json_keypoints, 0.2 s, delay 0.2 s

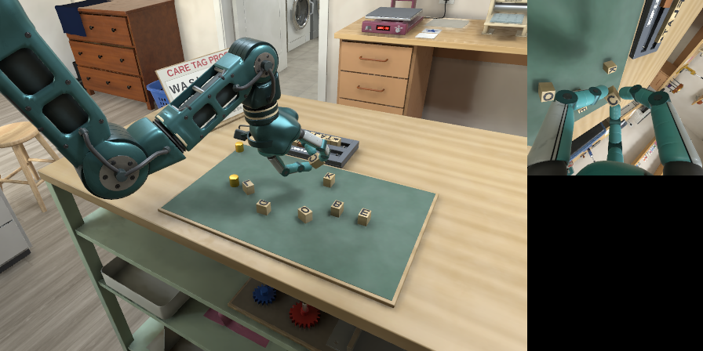R 502 -204 104, 61 -36 -70, 62 -33 71, 22, tips 0 -21 152, 14 8 150, -18 11 152. Base. Camera -90 -481 494, 69 46 -55, 52 -85 -6
{"arm": {"points": [429.4, -160.4, 188.4, 489.3, -197.1, 88.8, 515.6, -211.2, 118.9], "thumb": [0.0, -21.1, 151.8], "index": [14.0, 8.1, 150.4], "middle": [-18.4, 10.6, 152.3]}, "base": [0.0, 0.0, 0.000]}

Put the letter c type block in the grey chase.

{"arm": {"points": [518.2, -129.3, 220.5, 565.4, -166.4, 115.7, 568.8, -190.2, 129.3], "thumb": [0.0, -16.8, 150.3], "index": [14.6, 8.3, 150.3], "middle": [-13.8, 8.4, 150.6]}}
